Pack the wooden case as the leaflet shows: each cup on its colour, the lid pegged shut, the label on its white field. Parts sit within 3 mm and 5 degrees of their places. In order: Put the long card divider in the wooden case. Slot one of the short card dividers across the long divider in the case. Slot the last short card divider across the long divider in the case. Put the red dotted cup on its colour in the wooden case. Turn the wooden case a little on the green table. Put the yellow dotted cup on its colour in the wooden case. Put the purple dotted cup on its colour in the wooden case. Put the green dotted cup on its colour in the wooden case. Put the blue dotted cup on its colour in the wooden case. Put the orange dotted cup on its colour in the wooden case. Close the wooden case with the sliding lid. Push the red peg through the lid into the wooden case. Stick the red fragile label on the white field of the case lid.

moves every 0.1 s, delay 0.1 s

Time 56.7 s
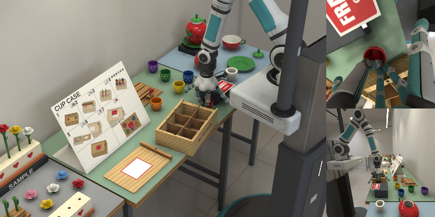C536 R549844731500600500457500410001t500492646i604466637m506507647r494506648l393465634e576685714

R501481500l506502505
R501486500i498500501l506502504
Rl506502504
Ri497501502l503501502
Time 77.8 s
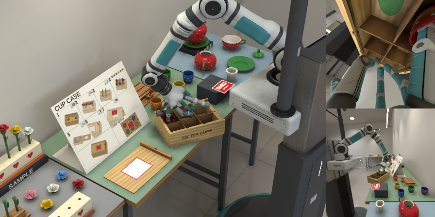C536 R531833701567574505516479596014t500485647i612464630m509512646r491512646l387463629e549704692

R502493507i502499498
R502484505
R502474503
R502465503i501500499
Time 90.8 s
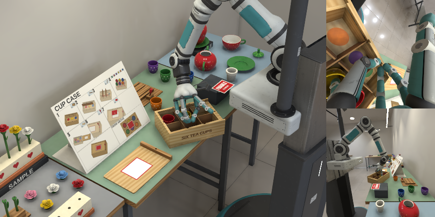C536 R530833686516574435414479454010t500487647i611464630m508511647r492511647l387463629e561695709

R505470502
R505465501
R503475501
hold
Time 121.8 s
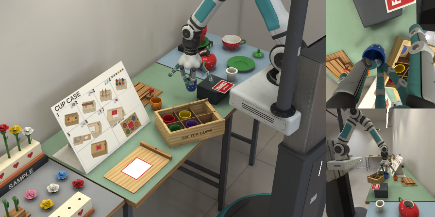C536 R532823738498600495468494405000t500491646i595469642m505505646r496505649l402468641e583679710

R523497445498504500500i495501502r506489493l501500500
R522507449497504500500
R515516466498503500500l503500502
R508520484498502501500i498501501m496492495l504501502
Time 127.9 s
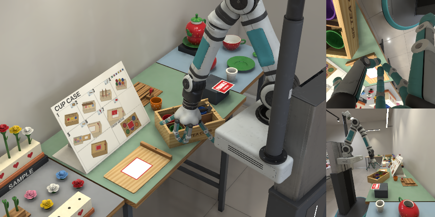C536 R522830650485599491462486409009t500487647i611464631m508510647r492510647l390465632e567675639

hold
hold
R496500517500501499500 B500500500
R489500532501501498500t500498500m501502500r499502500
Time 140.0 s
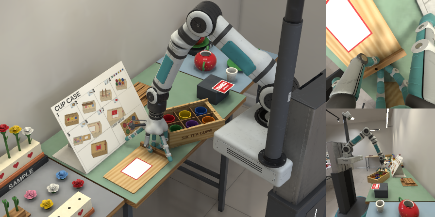C536 R492854665492599488559514580019t500482646i611464631m511514647r490515647l389464631e539701651

Rt500504501r503495500
Rt500505497i501500499m496495497r503495497l499500499
Rt500516489i499500501m490486491r508487490l501501501
Rt500525481i496501504m486479485r513480483l504501504
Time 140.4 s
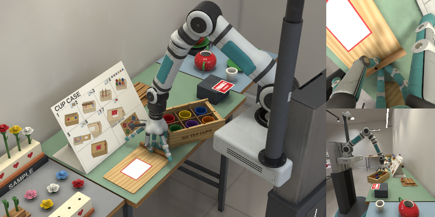C536 R492854665492599488559514580016t500485647i611464631m510515646r492512648l389464631e539701651

Rt500526480i493502505m488481486r513479482l506502505
Ri493502506m489482487r513480484l507502505
Ri494502505r512480484l506502504
Ri494502504l506502504
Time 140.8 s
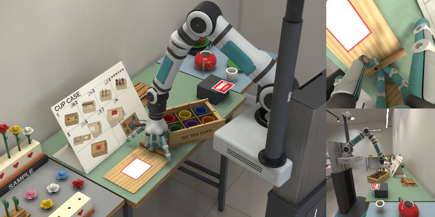C536 R492854665492599489559514580010t500487645i605466636m507511644r494511645l395466636e538701651

Rr511479484l506502504
Rm490482487l507502504
R501498500i495502503l507502504
Ri494502503r511479484
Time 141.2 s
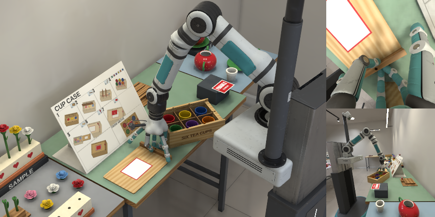C536 R492854665492599489559514580010t500487645i598468640m506511644r494511645l403468641e538701651

Ri494502503l505502503
hold
Ri496501502m491482487r510478484
hold
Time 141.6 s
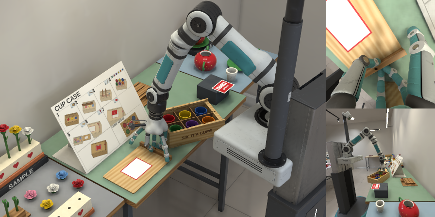C536 R492854665492599489559514580010t500487645i592470643m506511644r494511645l409470645e538701651

hold
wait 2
R501497500
R501495500m492481487r509478484
R501491499
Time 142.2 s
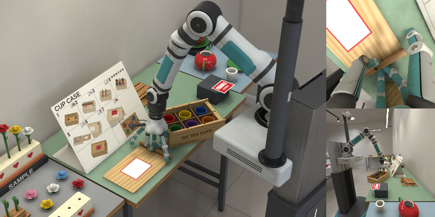C536 R492853665492599489559514580010t500487645i590471645m506511644r494511645l410471645e539701651

R501487499
R501481499
R500478499r508477484
R500485499
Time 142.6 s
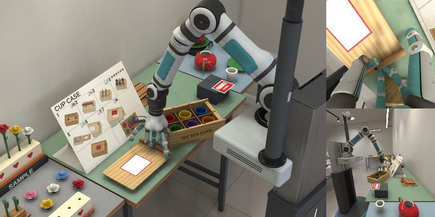C536 R492848664492599489559514580010t500487645i590471645m506511644r493511645l410471645e541697650

R501494499
hold
Rm493481488r508477484
R502496501
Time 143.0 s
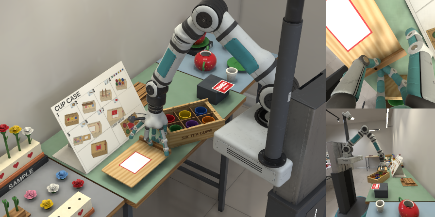C536 R492845664492599489559514580010t500487645i590471645m506511644r493511645l410471645e543695648

R505483502499501501500
R511468504499502501500
R526463511500504501500t499526480m494481488r507477484
R542467518500505500500
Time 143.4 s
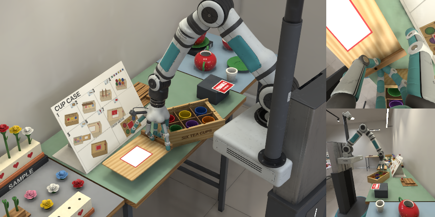C536 R495837665491599489560514578010t500487645i590471645m506511644r493510645l410471645e547690647

R553477522499506500500
R557485524499506500500
R558492524500506500500t499526480m495481488
R558495524500506499500
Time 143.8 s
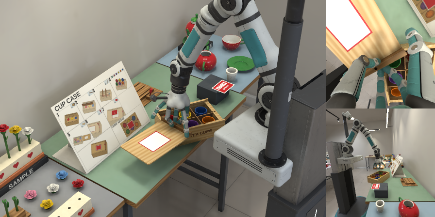C536 R516828675490599489567515573010t500487645i590471645m506511644r493510645l410471645e563680648

R558497525500506499500
R558498527500506500500
R558499529500506500500t499526480m496481489r506477485
R557499529500506500500
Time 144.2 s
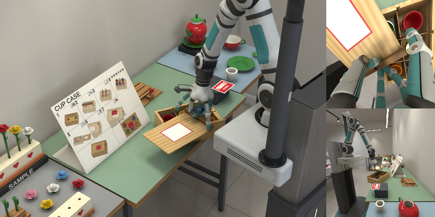C536 R540827686489599490573515567010t500487645i590471645m506511644r493510645l410471645e576676652

R556499530500506499500
R555498532500506499500
R554499534500506499500
R554499535500506500500t499527480m497481489
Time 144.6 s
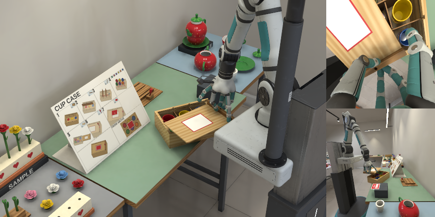C536 R563827699488599491579515560010t500487645i590471645m506511644r493510645l410471645e587676657

R553499536500506500500
R552499537500506499500
R551499539500506499500t499526480m498480489
R550499540500506500500
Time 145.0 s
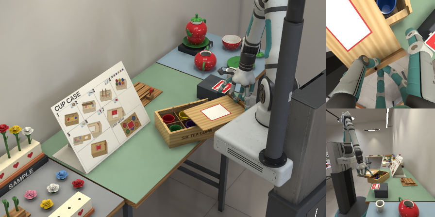C536 R585826715487599492584515552010t500487645i590471645m506511644r493510645l410471645e597678664

R550501540500506500500
R549505539500506499500
R548511537500506499500t499526480r505476485
R544517534500506500500t499526480m499481490
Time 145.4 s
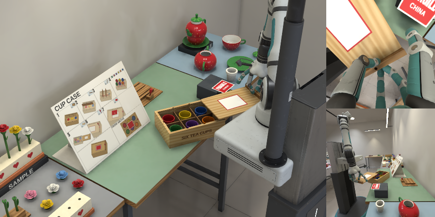C536 R606828732487599493588515545010t500486645i590471645m506511644r493510645l410471645e606684673

R531521524500504500500t499527480
R516521513501503500500t499527480r504477485
R506513504t499527480
Rt499527480
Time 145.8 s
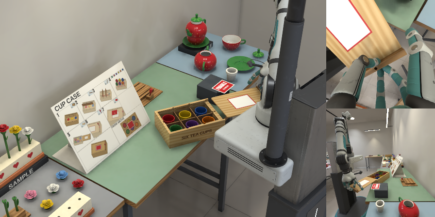C536 R617837741486599494591515539010t500486646i590471645m506510644r493510646l410471645e614694683

R499499499500500500500t499527480m499481490
Rt499527480
Rt499527480
Rt499527480m500481490
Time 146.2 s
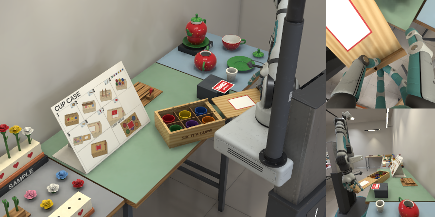C536 R617837741487599494591514539010t500486645i590471645m507510644r493510646l410471645e614695684

R500498498t499527479
R499497497t499527479
R498496494501501500500t499527479
R497496494t499527479r503476485
R496498495t499527479
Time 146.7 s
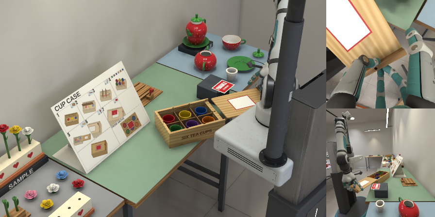C536 R617837740487599495591514539010t500486645i590471645m507510644r493510646l410471645e614693683

R496499497t499527479
Rt498527479m501481490
Rt498527479
Rt498527479
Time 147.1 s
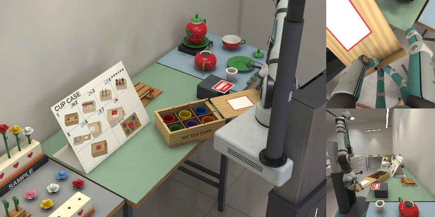C536 R616837739487599495591514539010t500486645i590471645m507510644r493510646l410471645e613693682

Rt498527479
Rt498527479m501481491
Rt498527479
R500499498t498527479
Rt498527479
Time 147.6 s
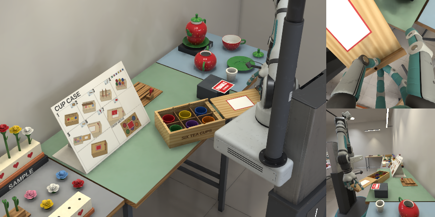C536 R616836739487599495591514539010t500486645i590471645m507510645r493510646l410471645e613693682

Rt498527479r502476485
Rt498527479
Rt498527479m502482491
R499499499t498527479
R498499499t498527479
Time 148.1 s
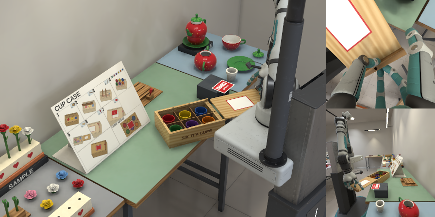C536 R616837739487599495591514539010t500486645i590471645m507510645r493510645l410471645e613693682

R497500498t498527479r502476486
R495500497501500500500t498527479
R494499496t498527479
R495499497t498527479m503482491
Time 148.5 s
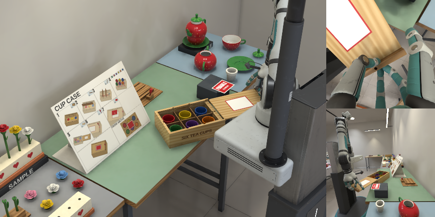C536 R614837739487599496591513539010t500486645i590471645m507510644r493510646l410471645e612693682

R496500497500500500500t498527479
R497500498500500499500t498527479
R497499498t498527479
R495499497t498527479
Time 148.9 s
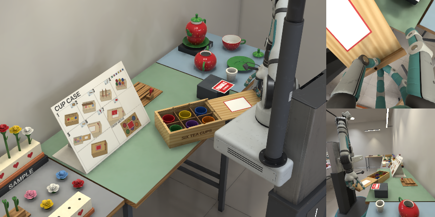C536 R613837738488599496591512539010t500486645i590471645m507510644r493510646l410471645e611692682

R493499496t498527479m503482492
R491499495t498527479r501476486
R490499494t498527479
R486499493t498527479
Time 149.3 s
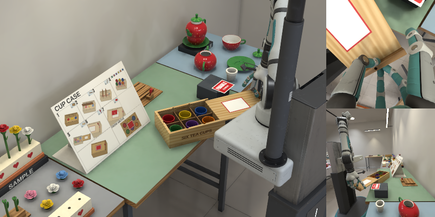C536 R610837737489599496591512539010t500486645i590471645m507510645r493510646l410471645e610691681

R483499492t498527479
R482499492500500501500t498527479
R483499492t498527479
R489499495t498527479
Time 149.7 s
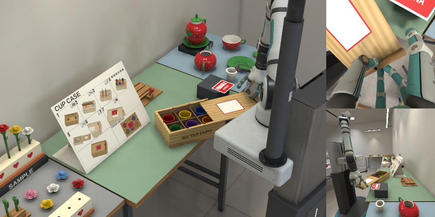C536 R603838734489599496591512539010t500486645i590471645m507510645r493510646l410471645e606690681

Rt498527479m504482492
Rt498527479
Rt498527479
R499498498t498527479
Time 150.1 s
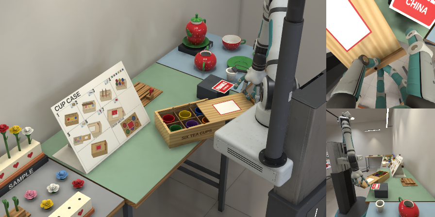C536 R600838733488599496591512539010t500486645i590471645m507510645r493510646l410471645e605690680

R491498495t498527479
R482499492500500501500t498528479
R472499488t498528479
R465499485t498528479
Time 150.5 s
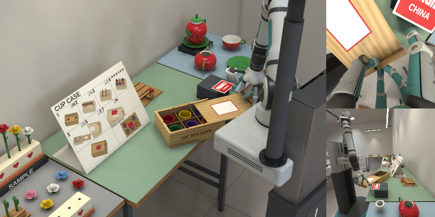C536 R596838731488599496591512539010t500486645i590471645m507510645r493510646l410471645e603689680

R459499483499500500500t498528479
R458499482498500500500t498528479r500476486
R459498483497500500500t498528479
R462498484497500500500t498527479
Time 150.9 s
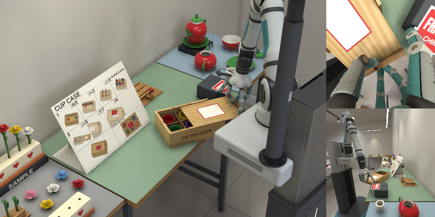C536 R580838725489599495592512538010t500486645i590471645m508510645r493510646l410471645e594687677

R466499485t498528479
R469499486499500501500t498528479
R474499489499500501500t498528479
R480499491t498528479
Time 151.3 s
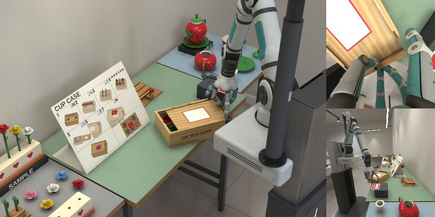C536 R565838718490599493592512538010t500486645i590471645m508510645r492510646l410471645e586687675

R487499494t498528479
R492499496t498528479
R495499497499500501500t498528479
R497499498500500500500t498522485m500488495r504482490
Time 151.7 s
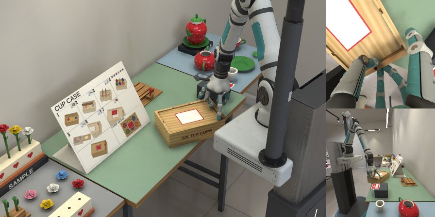C536 R558838716490599493592512538010t500486645i590471645m508510645r492510646l410471645e582687673

Rt500508495m501496498r501494497
R499499498t500499500m501500500r499500500
R499500499m501500500
Rt500499500m501500500r499499499
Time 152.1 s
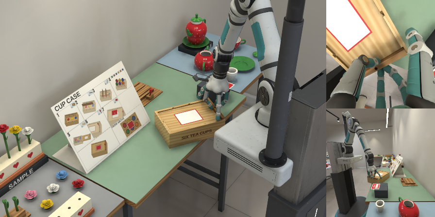C536 R557838715490599493592512538012t500486645i590471645m507512645r493512646l410471645e581687673

Rt500499500r499499499
Rt500497500m503501499r497501499
hold
R500499499m503501499r497500499
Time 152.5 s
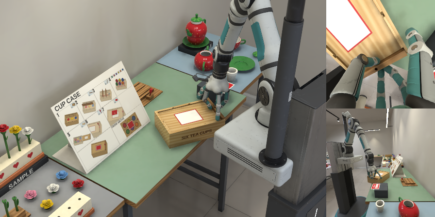C536 R557838715490599493592512538017t500483646i590471645m508514645r491514646l410471645e581687673

R500498499m503500500r497499500
R501495499
R501493499
R501489499m500498500
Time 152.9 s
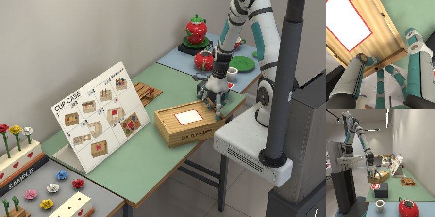C536 R557837715490599493592512538021t500482646i590471645m512515645r488514646l410471645e581686673

R501484499r500498499
R501479499r501498499
R501477499i510497495m499501500r500501500l491497495
R500482500t500499501i513496492m500502501r500503501l485495490
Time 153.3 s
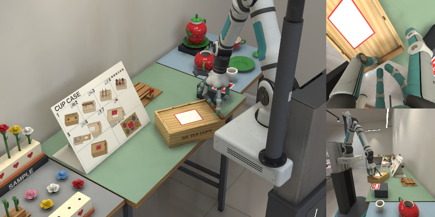C536 R557830715490599493592512538019t500482646i590471645m511513645r488513645l410471645e583683669

Rt500498501i513496492m500503502l484495489
R501498500i512496491m501502502l486495489
Ri511496491l491497493
Ri509497493l494498495
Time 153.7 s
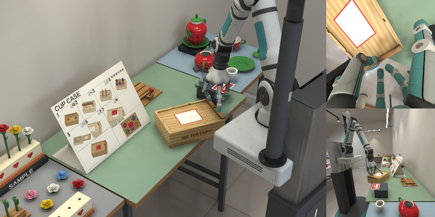C536 R557826715490599493592512538024t500480647i605466635m512516647r488516646l392465633e584681666

Rr500501500
Rl498499498
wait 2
R487502509501494500500
R471504519502487500500
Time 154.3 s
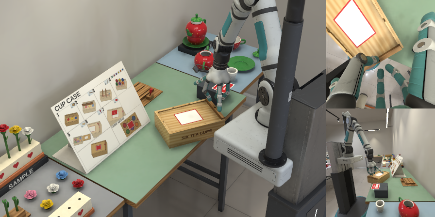C536 R557826715490599493592512538024t500480647i613463629m512516647r488516646l388463629e584681666

R458506527504481500500
R451507531505478501500
R448507532505477501500
R448507533505476501500
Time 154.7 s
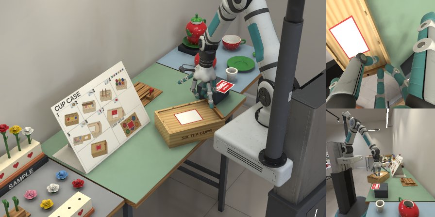C536 R541829726491599495579510560024t500480647i612463629m512516647r488516646l388463629e575688672

R449506533505476502500
R449507533505477503500
R449507534505477504500
R448507534505476504500
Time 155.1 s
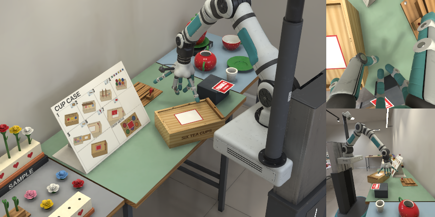C536 R518832740491600498553507584024t500480647i612463629m512516647r488516646l388463629e564700679

R449507534505476504500
R450507532504477504500
R461505525503482504500
R473503517502488503500
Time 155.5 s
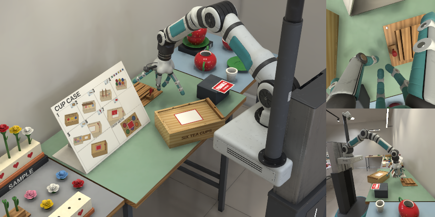C536 R496836754486599500521503598024t500480647i612463629m512516647r488516646l388463629e555718685

R487500509502494502500
hold
hold
hold
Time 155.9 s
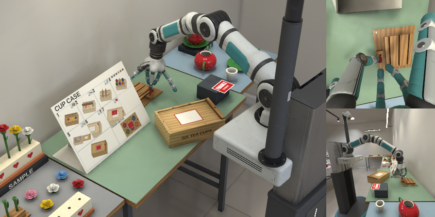C536 R488837759484599500509501600024t500480647i612463629m512516647r488516646l388463629e552726687

hold
hold
R501499500
hold
R501499500
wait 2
R501506500
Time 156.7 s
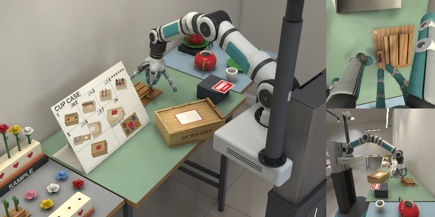C536 R488837759484599500509501600024t500480647i612463629m512516647r488516646l388463629e552726687

R501512500
R501515499
R501512499501500500500
R501507499
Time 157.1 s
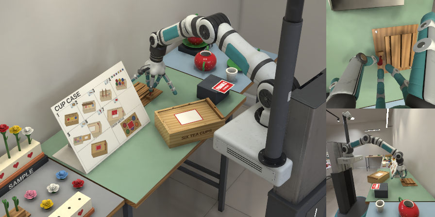C536 R488842759484599500509501600024t500480647i612463629m512516647r488516646l388463629e551729688

R501504499t500502500m499498500r500499500
Rt500505500m497495500r502496500
R501501500
Rt500505500m496495499r503496500
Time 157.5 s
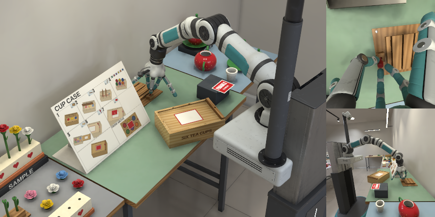C536 R488844759484599501509500600019t500483647i612463629m510514647r489515646l388463629e551730688

Rt500505500m496495499r503496500
Rt500505500m496496500r503496500
R501499499t500500499m500500499r503496500
Rt500507496m496495496r504496497l501500501
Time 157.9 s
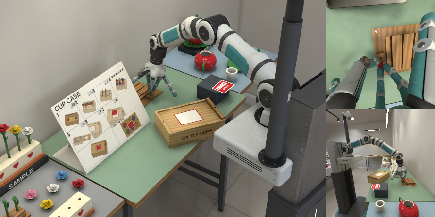C536 R488844759484599501509500600012t500486648i612463629m508511648r491512647l388463629e551730688

Rt500518488i497501502m491487489r509488490l505502504
Rt500526482i494502505m486481485r513483485l506502505
R501499499t500520487i494502505m489484489r510486489l506502505
Ri494502505l506502505
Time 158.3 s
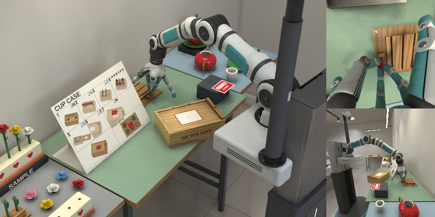C536 R488844759484599501509500600009t500488646i609465633m507510646r493510646l392465633e551730688

R501499499i494502505l506502505
Ri494502505l506502504
Ri494502504l506502504
R503491498500498500500i494502504l506502504
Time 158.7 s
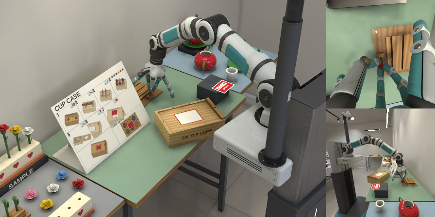C536 R488844759484599501509500600009t500488646i602467638m507510646r493510646l399467638e551730688

R505476497500495500500i495502503l507502504
R516467490500488499500i495502503l507502504
R533468478500478497500i495502503r509486489l506502504
R545475470500472497500t500521486m489483487r510485488l505502503
